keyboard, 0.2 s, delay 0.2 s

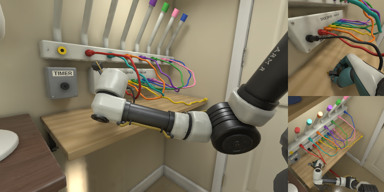R -141 184 530, -57 73 37, 58 4 81, 5, tips 15 32 125, 15 61 126, 7 44 65, -10 40 57, -21 40 52. Base. Camera 979, 1 20 98, 100 -3 0

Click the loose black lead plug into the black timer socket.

> x5 thumb 0 1 -1 index 0 -1 -1 ring -1 2 -1 little -1 2 -1
